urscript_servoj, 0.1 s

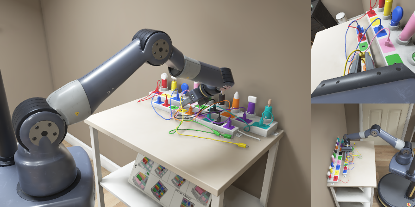R joints -14 69 42 49 87 66, 595 306 62, -36 68 -64, 89 46 0, 15. Torso joints 435. Base. Camera 151 -653 481, 29 88 -37, 95 -31 0
servoj([-0.2437, 1.2007, 0.7257, 0.8473, 1.5216, 1.1502])
rq_move(221)
set_torso([0.435])
set_base([0.000, 0.000, 0.0000])

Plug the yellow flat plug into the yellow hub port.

servoj([-0.2428, 1.2020, 0.7226, 0.8464, 1.5237, 1.1523])
rq_move(255)
